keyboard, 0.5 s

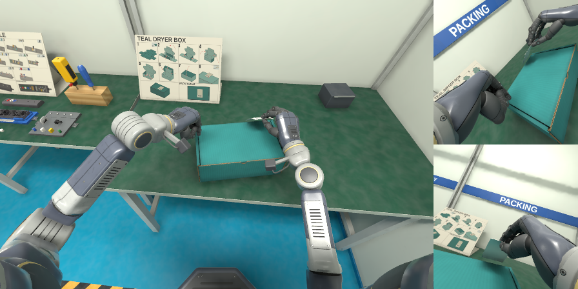R 162 435 471, -36 46 81, 9 -84 53, 0, tips 15 40 123, 21 51 125, 5 54 125, -12 55 121, -28 50 109. L -62 454 422, 23 94 27, -51 35 -79, 0, tips 21 -45 80, 18 -48 124, 6 -43 75, -10 -40 66, -22 -39 60. Base. Head 0 50. Camera 634, 0 77 64, 100 0 0

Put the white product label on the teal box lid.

R> a70 s51 e1 L> a5 r4 w25 i6 e17 l3
